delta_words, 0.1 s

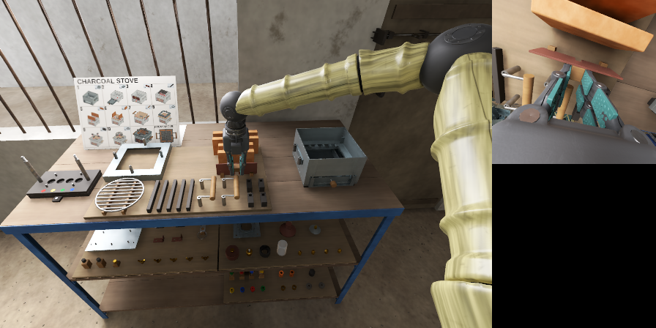R -32 536 633, 0 100 3, 100 0 6, 21. Base. Head -9 39. Camera 617, 0 64 77, 100 0 0

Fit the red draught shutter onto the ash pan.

R up 30 near 1 tipaway 0 close 21 B500500500 E501500
